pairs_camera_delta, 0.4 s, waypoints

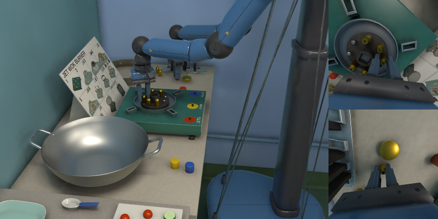R 64 -171 2020, 2 87 49, 19 48 -86, 18. L -85 -51 1659, 1 87 49, -97 13 -19, 23. Base. Camera 866, -2 -87 -49

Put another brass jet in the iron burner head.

R: position x=-10 y=-20 z=-35 rotation rx=-0.1 ry=-2.6 rz=-1.4 grip=-18 | L: position x=+6 y=-29 z=-28 rotation rx=+0.4 ry=-1.7 rz=-1.2 | base forward=+0 left=+0 turn_left=+0.0
